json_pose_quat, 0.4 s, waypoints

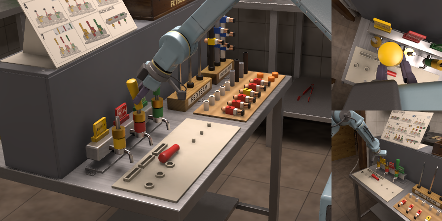R 716 60 188, 58 21 -79, 48 -87 13, 23. Base. Camera 8 1260 741, 42 -82 -39, -89 -44 -4
{"arm": {"position": [0.716, 0.060, 0.188], "rotation": [0.021, -0.910, -0.257, -0.324], "gripper": 0.023}, "base": [0.000, 0.000, 0.000]}

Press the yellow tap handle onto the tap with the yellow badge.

{"arm": {"position": [0.744, 0.118, 0.201], "rotation": [0.069, -0.894, -0.158, -0.413], "gripper": 0.014}}
